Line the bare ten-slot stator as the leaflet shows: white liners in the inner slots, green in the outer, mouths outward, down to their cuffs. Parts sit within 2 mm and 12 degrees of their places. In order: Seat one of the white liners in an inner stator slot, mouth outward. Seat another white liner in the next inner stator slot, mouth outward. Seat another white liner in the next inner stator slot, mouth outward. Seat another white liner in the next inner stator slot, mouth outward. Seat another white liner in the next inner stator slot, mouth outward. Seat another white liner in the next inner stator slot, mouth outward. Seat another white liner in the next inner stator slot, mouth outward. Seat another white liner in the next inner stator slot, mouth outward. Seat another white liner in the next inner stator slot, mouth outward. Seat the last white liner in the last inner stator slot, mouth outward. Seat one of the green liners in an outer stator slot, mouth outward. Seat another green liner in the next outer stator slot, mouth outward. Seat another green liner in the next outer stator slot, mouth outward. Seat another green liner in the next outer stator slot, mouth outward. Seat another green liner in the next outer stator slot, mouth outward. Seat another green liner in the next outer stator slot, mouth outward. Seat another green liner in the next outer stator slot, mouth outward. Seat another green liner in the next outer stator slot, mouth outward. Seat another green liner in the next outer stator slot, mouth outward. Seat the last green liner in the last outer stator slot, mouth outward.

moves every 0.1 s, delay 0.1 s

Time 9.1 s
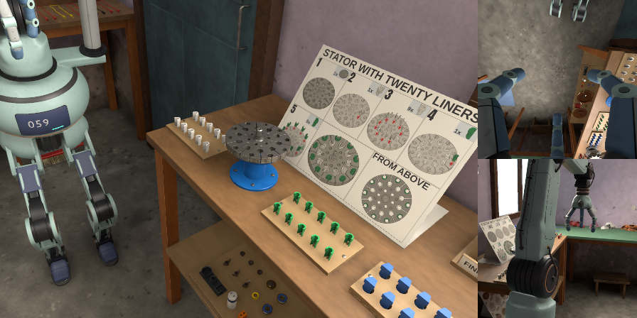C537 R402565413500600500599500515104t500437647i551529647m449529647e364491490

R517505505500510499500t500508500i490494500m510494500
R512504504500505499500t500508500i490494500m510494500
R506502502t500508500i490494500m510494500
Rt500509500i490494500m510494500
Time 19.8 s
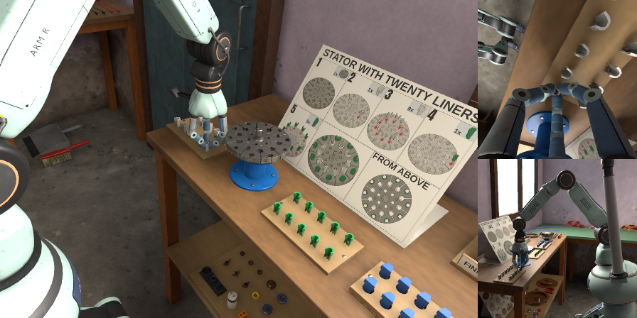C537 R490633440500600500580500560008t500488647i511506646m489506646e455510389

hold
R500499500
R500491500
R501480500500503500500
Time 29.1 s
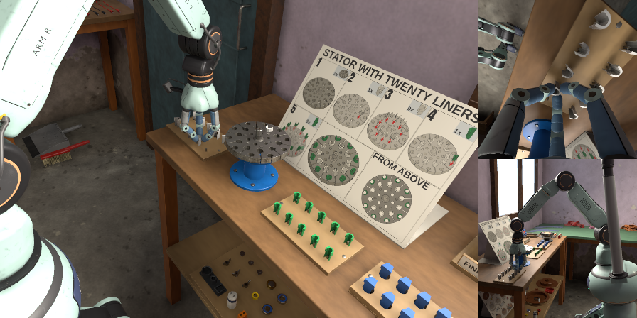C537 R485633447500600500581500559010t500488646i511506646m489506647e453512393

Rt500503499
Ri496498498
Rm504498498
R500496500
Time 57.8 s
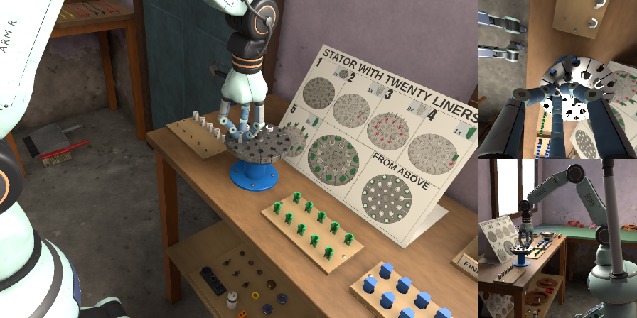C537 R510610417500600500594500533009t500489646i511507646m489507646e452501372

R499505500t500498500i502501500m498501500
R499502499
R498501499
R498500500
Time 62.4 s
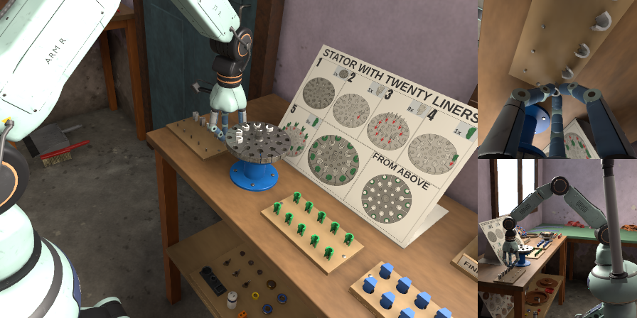C537 R502634449500600500580500560008t500488646i510505646m489506646e460518395

hold
R500495500
R500485500
R500471499500499500500
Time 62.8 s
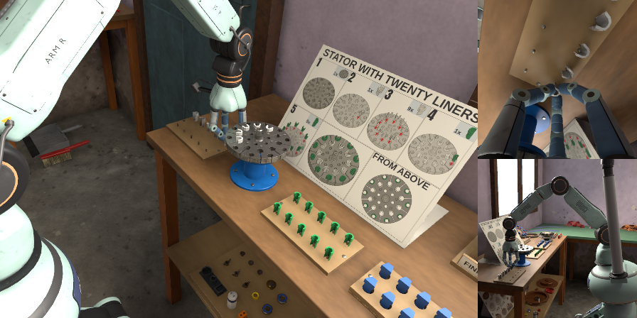C537 R502633449500600500580500560008t500489646i510505647m489506646e460518394

R501455498500497500500
R502445492500494500500
R505443483499490500500
R509456468499488501500
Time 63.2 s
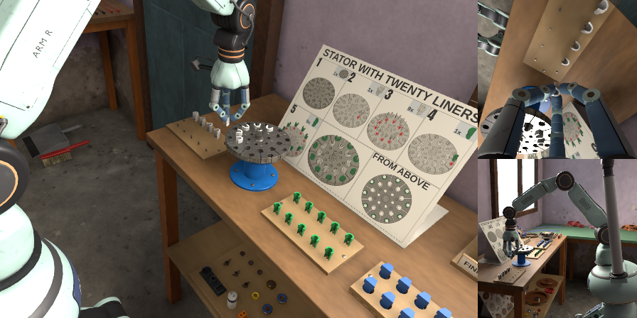C537 R503615448500600501577499564008t500489646i510505647m489506646e456510388

R513476452499488501500
R516490444499488500500
R516497444500489500500
R513504451500492500500
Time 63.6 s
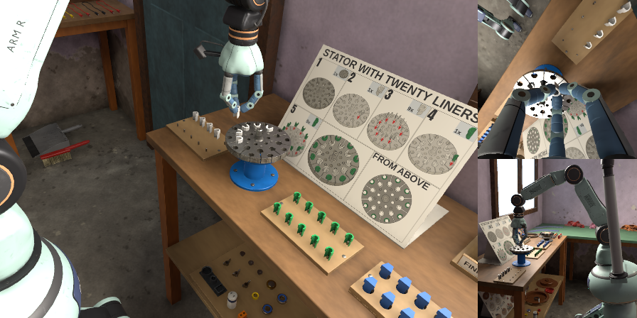C537 R509602429500600500564500577008t500489646i510505647m489506646e451502375

R510511462499496500500
R507514477499498500500
R503515489
R501511497
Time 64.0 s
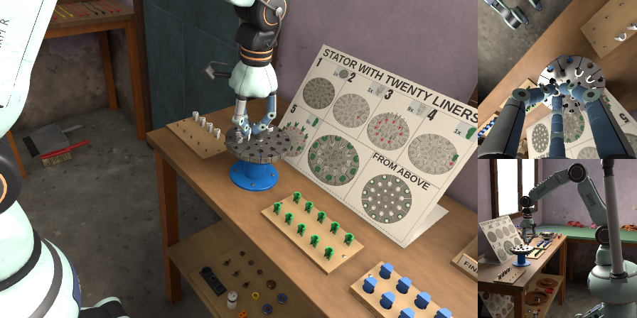C537 R514605412500600501557500582008t500489646i510505647m489506646e452500370

R500505500
R500501500
hold
hold
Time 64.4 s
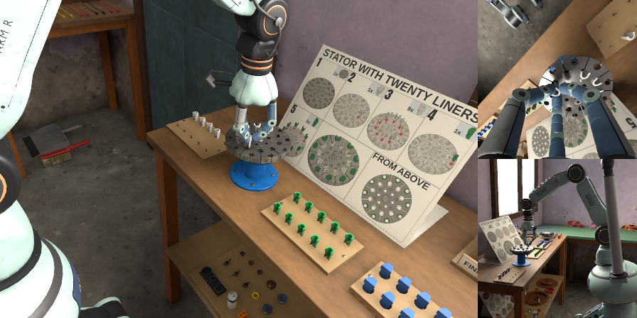C537 R514608412500600500557500582008t500489646i510505647m489506646e453500370

hold
R500500501500498500500
R499501501500497500500
hold
R500502500
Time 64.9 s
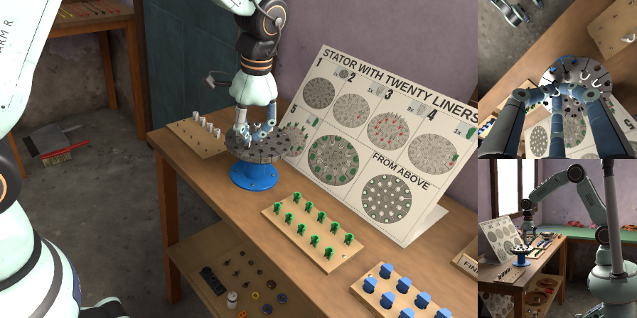C537 R514608412500600500555500584008t500489646i510505647m489506646e453500370

R500502500
R500502500
R500503500
R500504500
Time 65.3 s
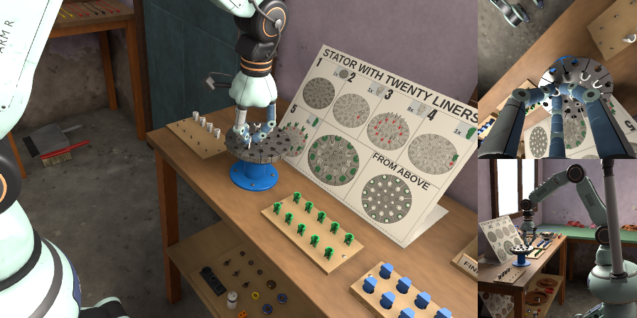C537 R514609412500600500555500584008t500489646i510505647m489506646e453501370

hold
hold
hold
R500503500i497499498m504499499
R500507499t500499500i499500499m501500500
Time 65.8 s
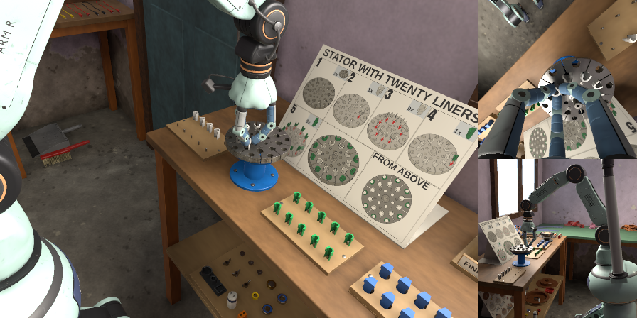C537 R514610412500600500555500584008t500489646i510505647m489506646e453501371

Rt500497501i502502500m499501501
R499502499t500496500i503502500m498502500
R498500499t500496500i503502500m498502500
R498500498
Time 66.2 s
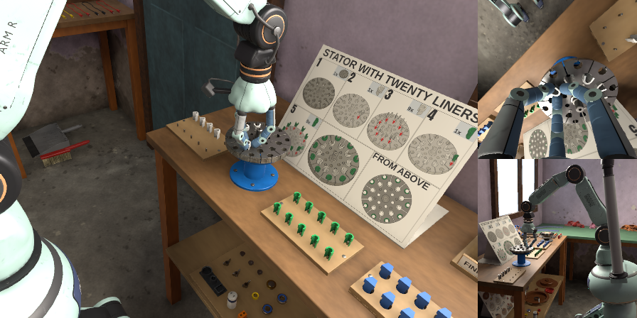C537 R514612411500600500555500584012t500486646i511507646m488507647e454501371

Ri504501501
R500500500i504501501
hold
Rt500501500
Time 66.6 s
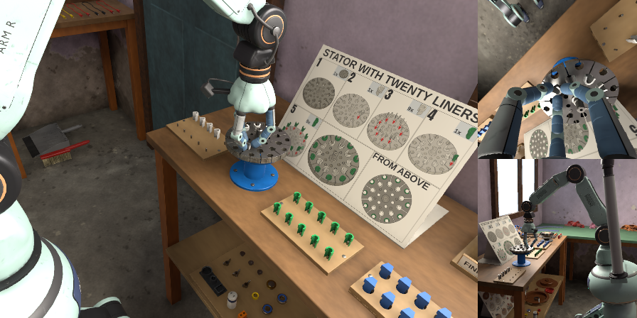C537 R513612411500600500555500584015t500484646i512507646m487508646e453501371

Ri504501502
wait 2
Ri504501502
Ri505502502
R500498501t500498500i507503502m498501500
R499491503
R496484509i507503502
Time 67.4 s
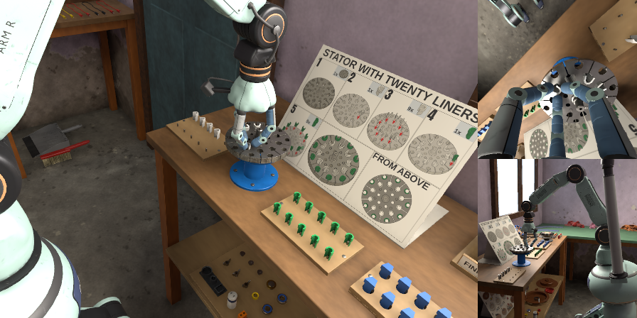C537 R513611411500600500555500584017t500484646i514508647m486508646e453501371

R491483527500502500500i501501500
R486486544500506500500i498499499
R483493554500510500500i496499499
R482500557500512500500i497499499
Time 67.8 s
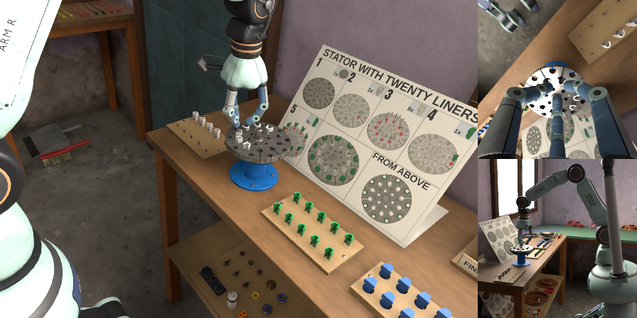C537 R508604425500600500560500580021t500483646i518510647m485509646e451501373

R482510557500513500500
R483520552501513500500
R486533543501512500500
R489540532501510500500
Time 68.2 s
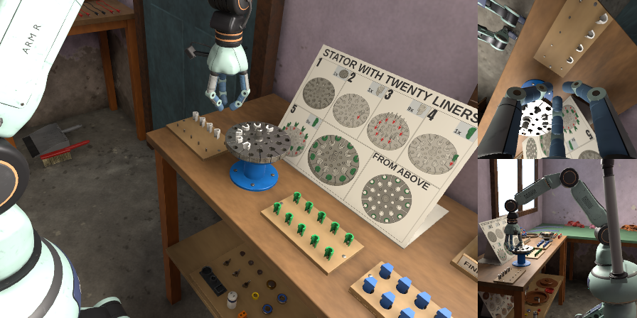C537 R500610448500600499574500567019t500483646i515509647m485509646e453507385

R494539521501507500500
R497533511
R498524504501501500500
R499514501
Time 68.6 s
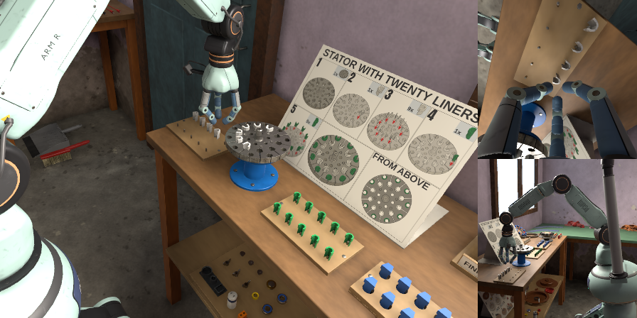C537 R497626456500600499580500560019t500483646i515509647m485509646e456516395

R500507500
hold
hold
hold
hold
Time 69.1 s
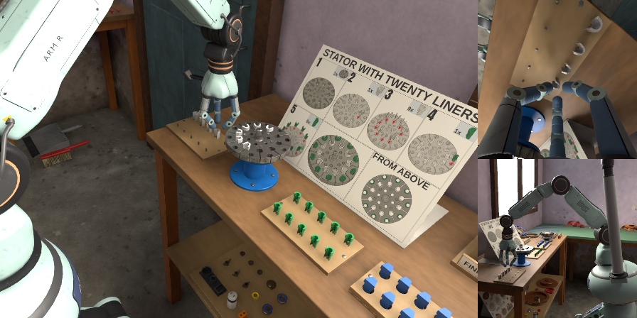C537 R497629456500600500580500560019t500483646i515509647m485509646e457517397

R501506500
R501512500
R500512500
R500509500
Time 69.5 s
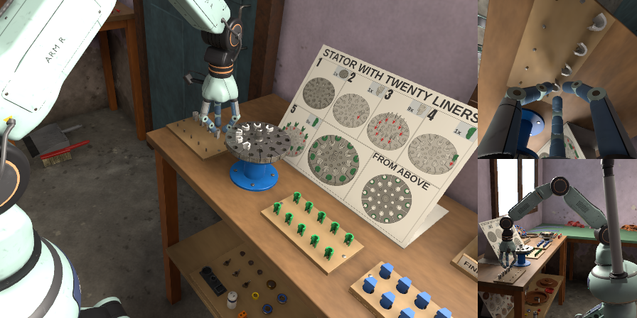C537 R497632456500600500580500560019t500483646i515509647m485509646e458518397

R500505500
hold
hold
Rt500504500i496497500m504498500
hold
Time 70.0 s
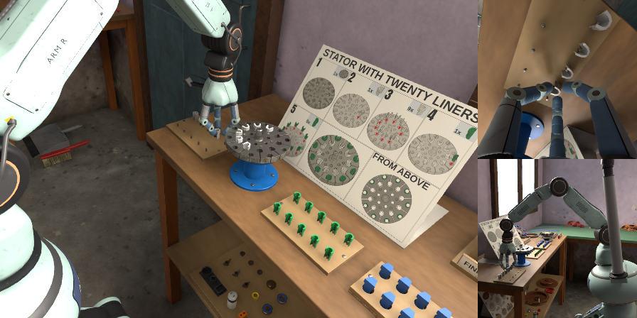C537 R497634456500600500580500560019t500483646i515509647m485509646e458520398

Rt500504500i496497500m504497500
Rt500501500i498499499m501499499
Rt500503499i495498498m504497498
hold
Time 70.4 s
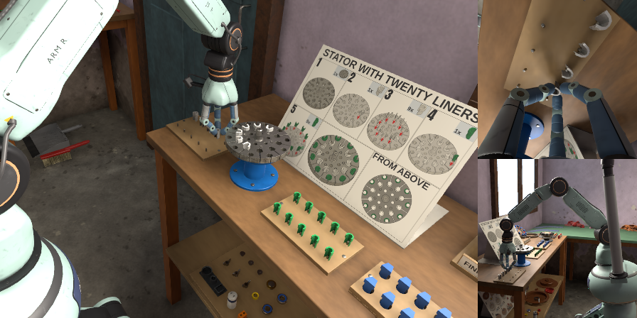C537 R497634456500600500580500560011t500487646i511506646m488507646e458519398

Ri496498498
hold
hold
hold
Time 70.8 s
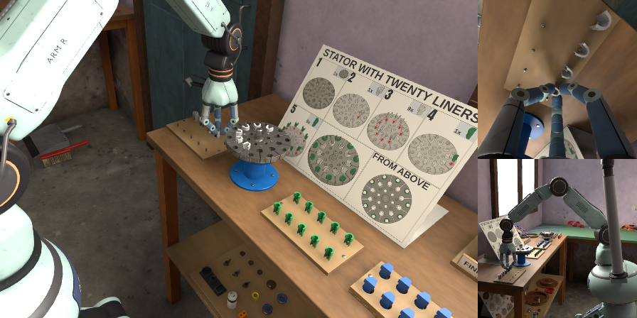C537 R497634456500600500580500560009t500488646i510506646m489506646e458519398

R500498500
R500490500
R500480499
R502465495500496500500
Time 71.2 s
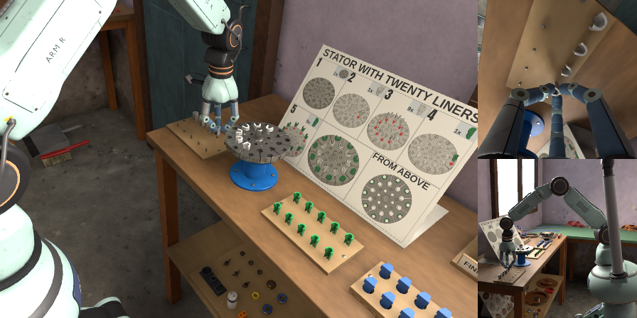C537 R497630456500600500580500560009t500488646i510506646m489506646e458519398

R505451490500491500500
R508447481500482501500
R513448473500475501500
R518461462499471500500
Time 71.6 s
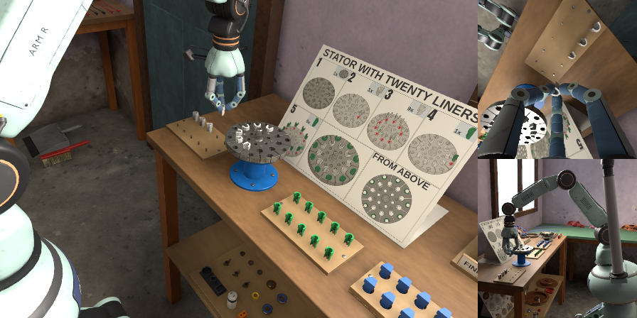C537 R500610450500600501566500575009t500488646i510506646m489506646e454510389

R522474452499470500500
R525488446499470500500
R526496444499470500500
R524500447499474500500
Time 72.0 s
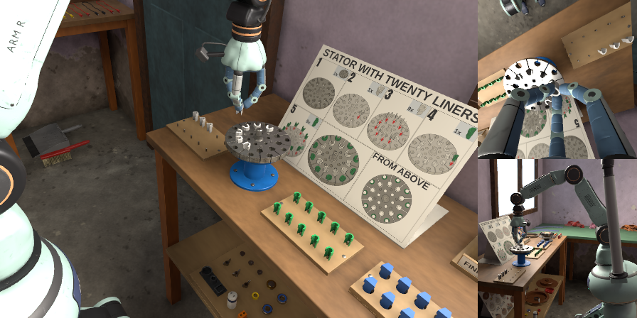C537 R511600429500600501526499597009t500488646i510506646m489506646e452503377

R522502451499479500500i498498499m504499498
R516511464499487499500
R511520477499493499500
R505520490
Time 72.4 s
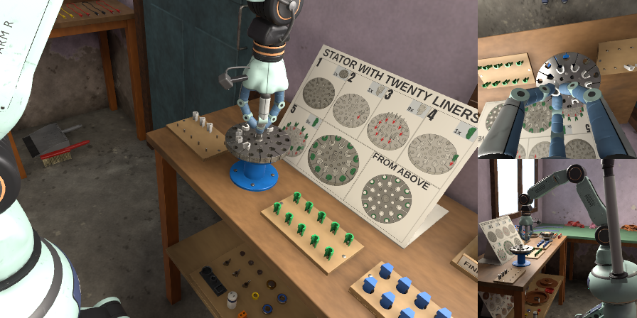C537 R519603411500600501499499600009t500488646i511505646m489506646e453501370

R502514497
R500508499
hold
hold
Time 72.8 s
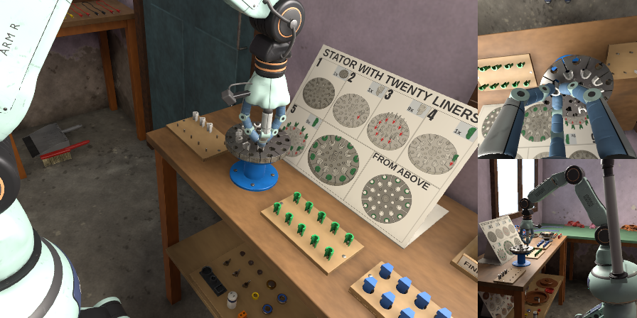C537 R520608409500600500498500600009t500488646i511505646m489506646e456502370

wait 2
R499500501
R499501501500499500500
hold
R500501500
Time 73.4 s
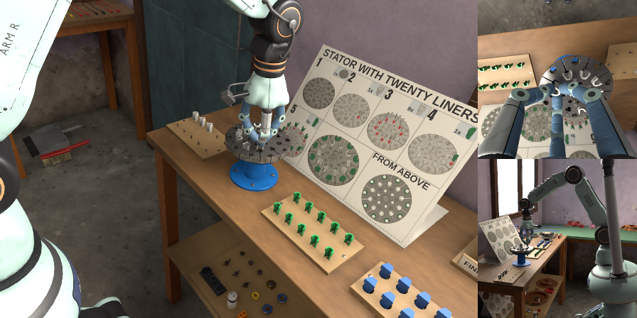C537 R520608410500600500498500600009t500488646i511505646m489506646e456502371

R500502500
R500503500
R500503500
R500503500
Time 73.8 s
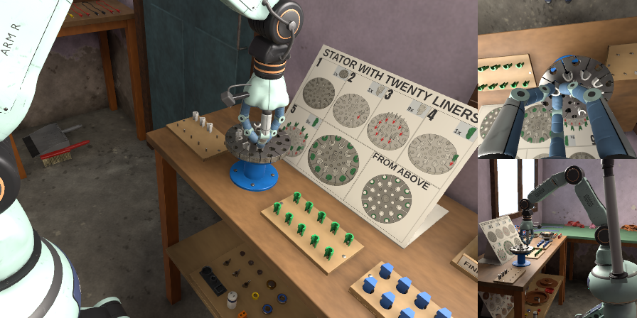C537 R520609410500600500497500600009t500488646i511505646m489506646e456502371

Ri497499498m502498499
hold
hold
R500504500t500501500i498499500m501499500
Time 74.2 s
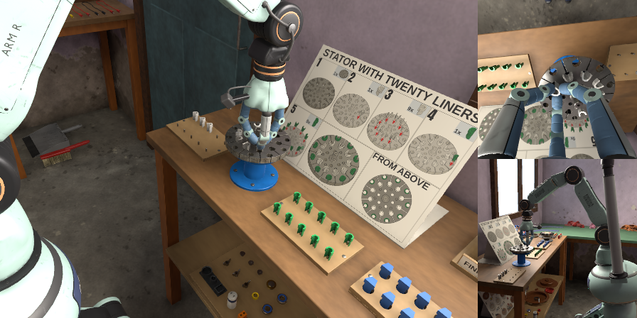C537 R520610410500600500497500600009t500488646i511506646m489506646e456503371

R500508500t500499500i500500501m501500500
R500506499t500498500i502501500m499501500
hold
R500500498
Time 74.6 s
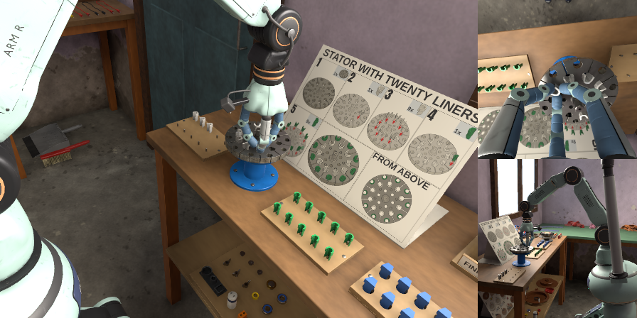C537 R520612410500600500497500600010t500486646i511506646m488506646e457503371

R500500498
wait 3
Ri501499501
hold
hold
R499500499t500498500i503501501m498501500
Ri504501501
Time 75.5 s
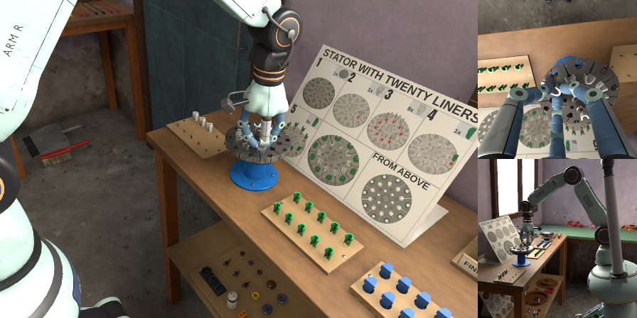C537 R520612409500600500497500600012t500486646i512506646m488507646e457503371

R500500499
R500500499i505501501m500500499
R500499499
hold
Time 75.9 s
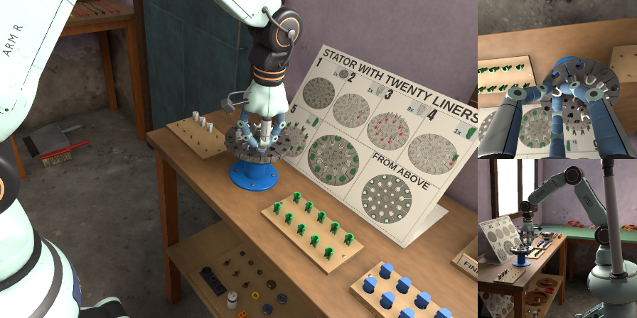C537 R520612409500600500497500600015t500484646i513507646m486508646e457503371

Ri504500500
hold
Rm500500501
hold
Ri503501501
Ri503501502
hold
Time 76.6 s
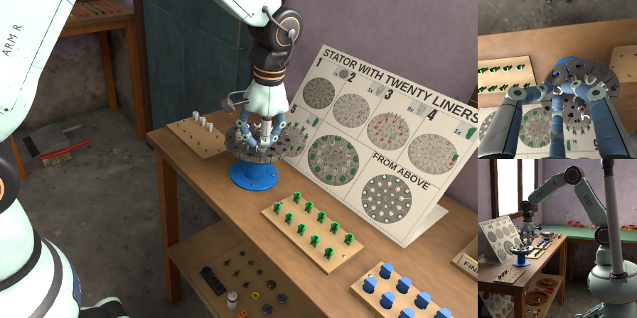C537 R520612408500600500497500600016t500484646i515507645m486508646e457503371

hold
Ri502501502
R499495501
R499486502
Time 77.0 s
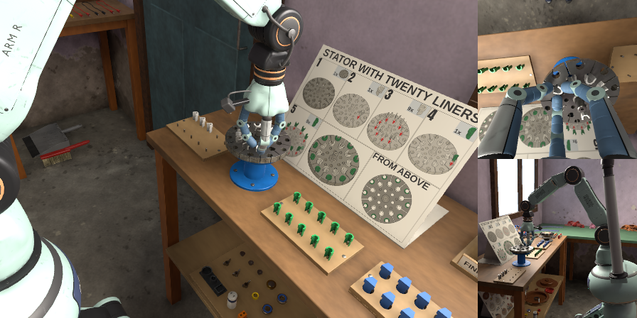C537 R520612408500600500497500600016t500484646i515507646m486508646e457503371

R494480512500503500500i501501500
R486480529500507500500i499501499m499501500
R479485545500514500500t500499500
R475493553500523501500
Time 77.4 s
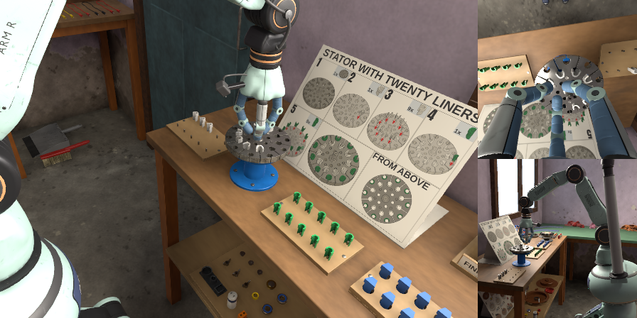C537 R517604414500600500502500600017t500484646i516508647m486508646e453501371

R474500556500528501500
R474503556501530500500m499500500
R474511554501530500500
R476523550501530500500
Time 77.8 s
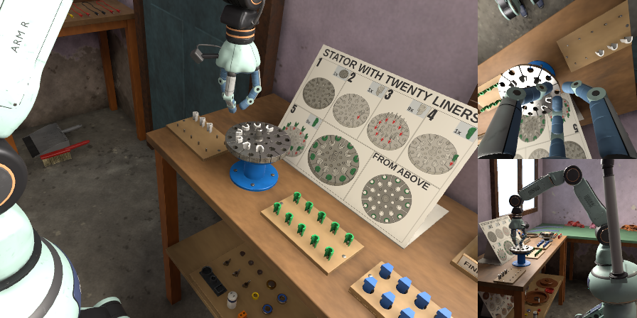C537 R505603438500600499541501591018t500483646i515509647m486508646e452504380

R479533545501528500500
R482537538501523501500
R485537531501517501500
R491535520501510500500
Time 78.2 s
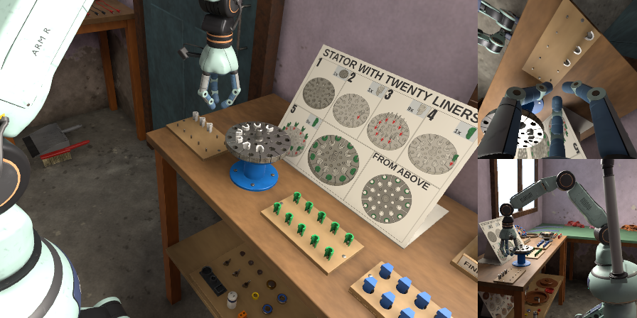C537 R495615458500600499574501568019t500483646i515509647m485508646e454513393

R495529510
R498520504501501500500
R500511501
R500505500501500500500
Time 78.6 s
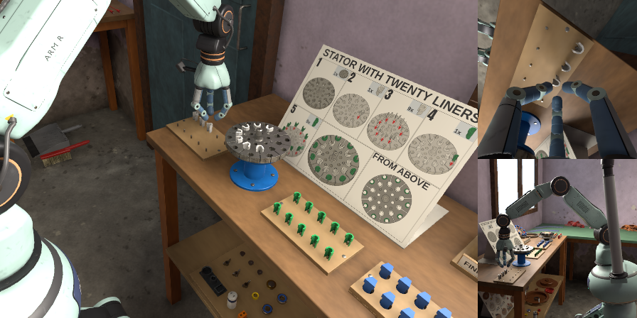C537 R492627463500600499580501560019t500483646i515509647m485508646e455519400

hold
hold
hold
hold
R500506500500501500500
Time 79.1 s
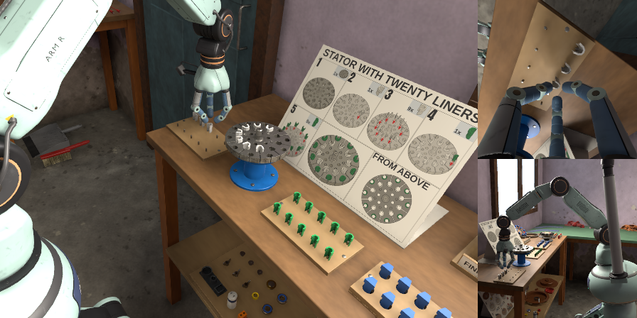C537 R492629463500600500580500560019t500483646i515509647m485508646e455519400

R500512500
R500512500
R500509500
R500505500
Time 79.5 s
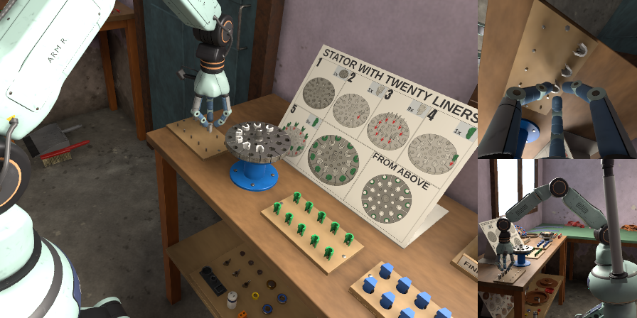C537 R492632463500600500580500560019t500483646i515509647m485508646e456521401

hold
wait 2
Rt500504500i496498500m504498500
hold
Rt500504500i496498500
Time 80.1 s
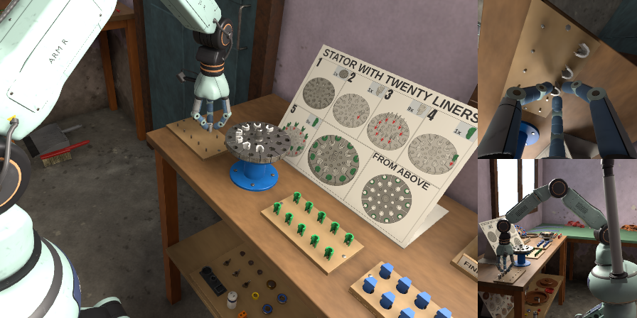C537 R492634463500600500580500560018t500483646i515508647m485508646e456521402

Rt500501500i499499500m501500500
Rt500503499i496497498m504498498
hold
hold
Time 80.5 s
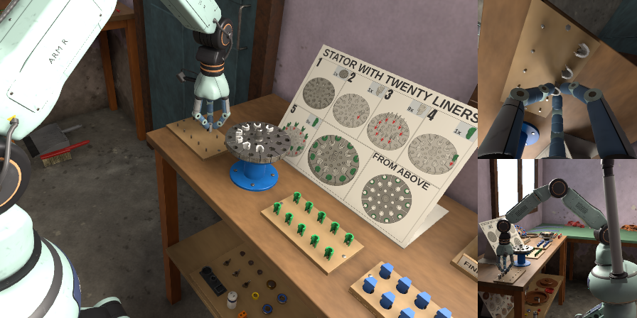C537 R492634463500600500580500560011t500487646i511507647m488507646e456521402

hold
hold
hold
R500495500
R500487500
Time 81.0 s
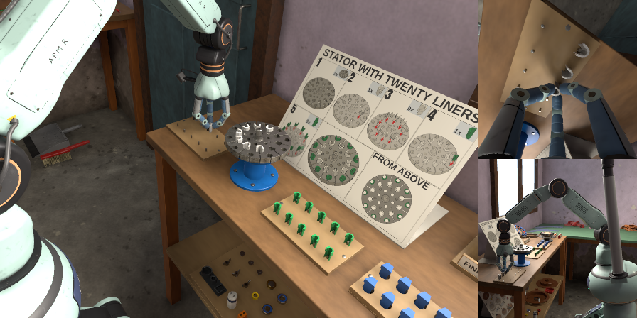C537 R492633463500600500580500560009t500487646i511506646m489506646e456521402

R502474497500498500500
R505461492500493500500
R510454484500484500500
R517454473500472500500
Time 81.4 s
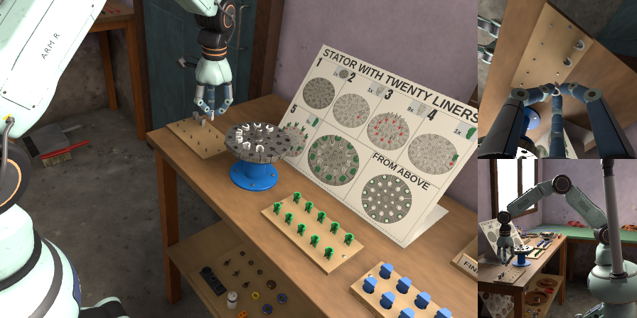C537 R493620461500600500575500566009t500487646i511506646m489506646e455516397

R522459465499463500500
R525464461499458500500
R527473457499456500500
R529485453499456500500
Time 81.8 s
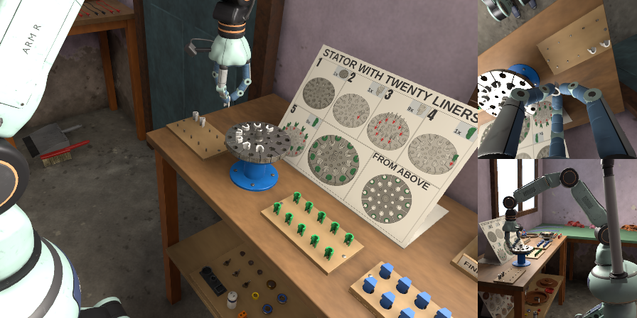C537 R503603446500600501528499596009t500487646i511506646m489506646e453507385

R531493450499456500500
R531498450499457500500
R529500453499463499500
R527501457499471499500
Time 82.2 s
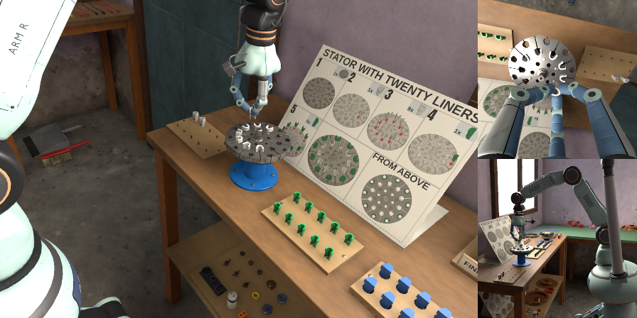C537 R517600425499600501464499593009t500487646i511506646m489506646e455504376

R522507465499480499500
R514517478499489500500
R507521489499495500500
R503517496
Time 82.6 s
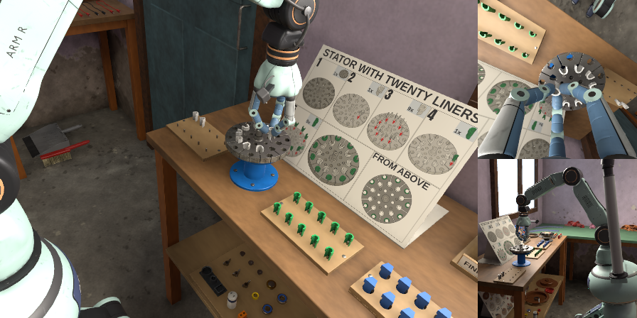C537 R526605412499600500441499581009t500487646i511506646m489506646e459504372

R501510499
hold
hold
hold
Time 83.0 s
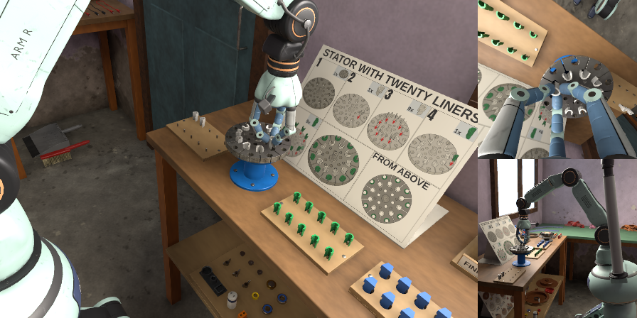C537 R526608412500600500441500580009t500487646i511506646m489506646e460506373

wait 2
R500501500500501500500
R500502500500502500500
R500502500
R500502500
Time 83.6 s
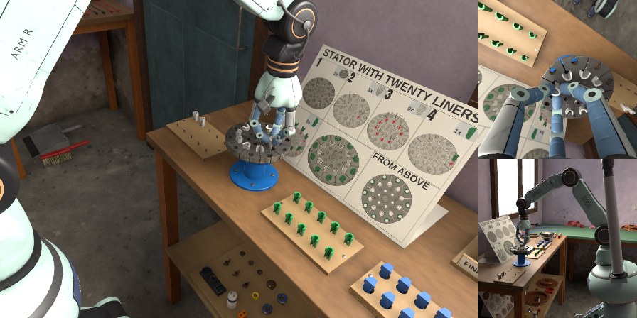C537 R526609412500600500442500582009t500487646i511506646m489506646e460506373

R500503500
R500503500i496499499
R500502500
hold
